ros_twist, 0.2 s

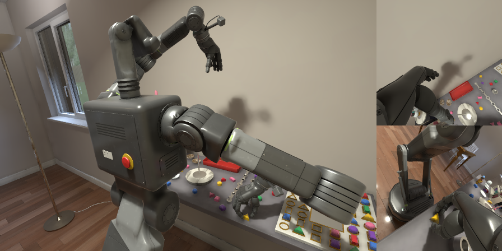R 241 -278 24, 0 0 -100, -47 88 1, 27, tips 15 26 124, 23 67 125, 7 68 125, -10 40 66, -21 39 59. L 419 -66 591, 0 0 -100, -100 0 0, 96, tips 15 12 123, 21 -106 124, 4 -106 125, -13 -107 122, -28 -104 102. Base. Camera -379 -496 608, 76 58 -29, 58 -81 -9

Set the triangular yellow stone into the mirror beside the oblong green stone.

right_twist: {linear: {x: 0.001, y: -0.002, z: -0.016}, angular: {x: 0.00, y: 0.00, z: 0.00}}
right_gripper: {position: 0.019}
right_thumb: {thumb_x: 0.001, thumb_y: 0.019, thumb_z: 0.000}
right_index: {index_x: 0.000, index_y: -0.016, index_z: 0.000}
right_middle: {middle_x: 0.000, middle_y: -0.015, middle_z: 0.000}
right_ring: {ring_x: 0.000, ring_y: 0.000, ring_z: 0.000}
right_little: {little_x: 0.000, little_y: 0.000, little_z: 0.000}
left_twist: {linear: {x: 0.000, y: 0.000, z: 0.000}, angular: {x: 0.00, y: 0.00, z: 0.00}}
left_gripper: {position: 0.096}
left_thumb: {thumb_x: 0.000, thumb_y: 0.000, thumb_z: 0.000}
left_index: {index_x: 0.000, index_y: 0.000, index_z: 0.000}
left_middle: {middle_x: 0.000, middle_y: 0.000, middle_z: 0.000}
left_ring: {ring_x: 0.000, ring_y: 0.000, ring_z: 0.000}
left_little: {little_x: 0.000, little_y: 0.000, little_z: 0.000}
cmd_vel: {linear: {x: 0.000, y: 0.000}, angular: {z: 0.00}}
